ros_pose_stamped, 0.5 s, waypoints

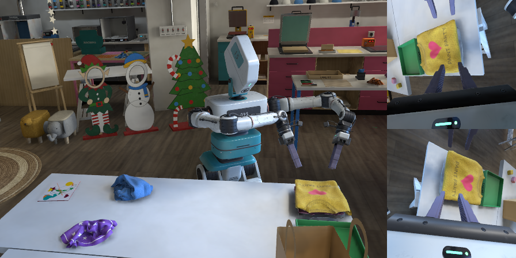R 460 143 901, 56 10 -82, 77 -42 48, 39. L 538 285 901, 27 -47 -84, -77 42 -48, 39. Base. Camera 1823 -845 1725, -89 29 -35, 33 94 -4
right_pose: {position: {x: 0.4604, y: 0.1433, z: 0.9007}, orientation: {x: 0.796, y: 0.526, z: 0.276, w: 0.117}}
right_gripper: {position: 0.0391}
left_pose: {position: {x: 0.5380, y: 0.2854, z: 0.9005}, orientation: {x: -0.458, y: 0.843, z: -0.282, w: 0.007}}
left_gripper: {position: 0.0393}
base: {forward: 0.0000, left: 0.0000, turn_left: 0.000}

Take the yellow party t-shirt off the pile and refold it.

right_pose: {position: {x: 0.4593, y: 0.1451, z: 0.8406}, orientation: {x: 0.748, y: 0.524, z: 0.336, w: 0.231}}
left_pose: {position: {x: 0.5361, y: 0.2870, z: 0.8396}, orientation: {x: -0.420, y: 0.816, z: -0.392, w: 0.071}}
base: {forward: 0.0002, left: 0.0000, turn_left: -0.001}
